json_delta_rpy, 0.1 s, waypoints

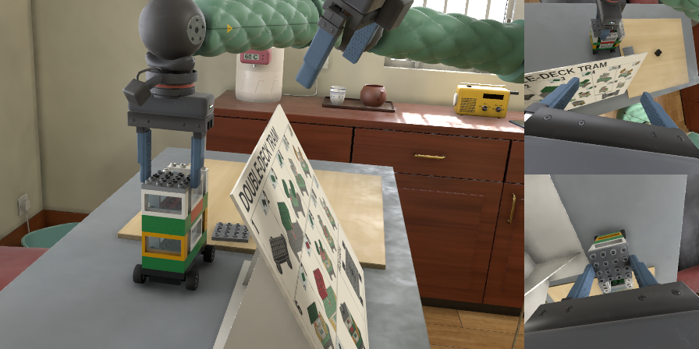R 976 181 166, 1 0 -100, 94 -33 1, 63. L 787 305 350, 26 -43 -87, -67 -73 16, 110. Base. Camera 997 1031 440, -17 -94 -30, -99 16 5

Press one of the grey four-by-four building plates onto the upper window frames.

{"right": {"position": {"x": 0.1, "y": 0.7, "z": -6.8}, "rotation": {"roll": -0.2, "pitch": 0.4, "yaw": 0.0}, "grip": 0.45}, "left": {"position": {"x": 0.8, "y": 0.2, "z": -0.6}, "rotation": {"roll": 0.2, "pitch": 0.2, "yaw": 0.2}}}
